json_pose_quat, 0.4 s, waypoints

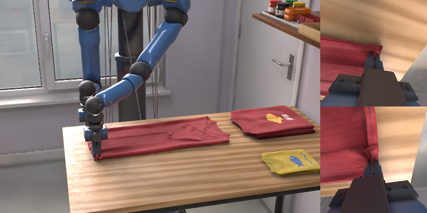R 354 -223 18, 5 1 -100, 17 -99 0, 8. L 546 -191 17, 1 -1 -100, 16 -99 1, 8. Base. Camera 2230 -127 944, -91 11 -39, 12 99 1
{"right": {"position": [0.354, -0.223, 0.018], "rotation": [0.002, -0.996, -0.083, -0.025], "gripper": 0.008}, "left": {"position": [0.546, -0.191, 0.017], "rotation": [0.005, 0.997, 0.082, 0.004], "gripper": 0.008}, "base": [0.000, 0.000, 0.000]}

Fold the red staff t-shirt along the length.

{"right": {"position": [0.353, -0.218, 0.015], "rotation": [0.002, -0.996, -0.083, -0.024], "gripper": 0.007}, "left": {"position": [0.545, -0.186, 0.013], "rotation": [0.003, 0.997, 0.082, -0.001], "gripper": 0.007}}
